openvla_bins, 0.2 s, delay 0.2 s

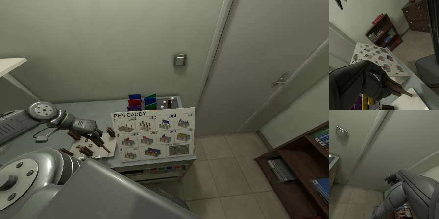R 429 -117 254, 0 66 75, 39 -69 61, 81, tips 13 -10 103, 18 89 104, 3 90 105, -11 90 102, -24 88 86. L -325 131 509, 0 66 75, -100 7 -6, 19, tips 13 -24 104, 19 -55 105, 5 -55 105, -9 -36 47, -18 -35 43. Base. Head 23 49. Camera 677, 0 -66 -75

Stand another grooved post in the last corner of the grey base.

128 128 128 128 128 128 255 128 128 128 128 128 128 128 128 128 128 128 128 128 128 128 129 132 132 128 128 126 13 128 128 128 128 128 128 128 128 128 128 128 128 128 128 128 128 128 128 128 128
